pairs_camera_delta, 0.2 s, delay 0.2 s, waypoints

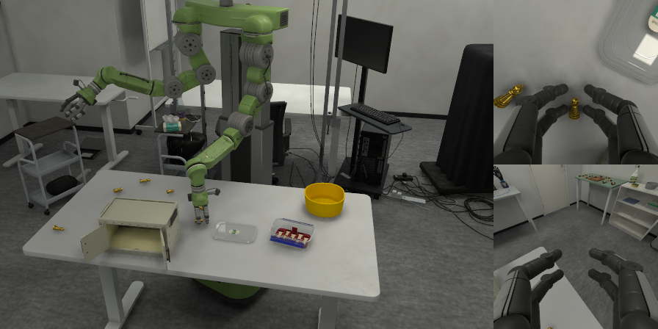R -804 -228 2006, -64 73 -24, -65 -35 67, 40, tips 18 -28 147, 18 28 146, -18 28 147, -18 -28 146. L -194 238 1949, 6 88 48, 21 46 -87, 23, tips 18 20 146, 18 -19 146, -18 -19 146, -18 19 146. Base. Camera 1130, 0 -89 -46

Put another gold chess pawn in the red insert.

R: position x=+0 y=-1 z=+0 rotation rx=+0.0 ry=+0.0 rz=+0.1 grip=+1 thumb thumb_x=+0 thumb_y=+0 thumb_z=+0 index index_x=+0 index_y=+0 index_z=+0 middle middle_x=+0 middle_y=+0 middle_z=+0 ring ring_x=+0 ring_y=+0 ring_z=+0 | L: position x=+0 y=+0 z=+1 rotation rx=-0.2 ry=+0.0 rz=+0.4 grip=-7 thumb thumb_x=+0 thumb_y=-5 thumb_z=+0 index index_x=+0 index_y=+4 index_z=+0 middle middle_x=+0 middle_y=+4 middle_z=+0 ring ring_x=+0 ring_y=-4 ring_z=+0 | base forward=+0 left=-1 turn_left=+0.0
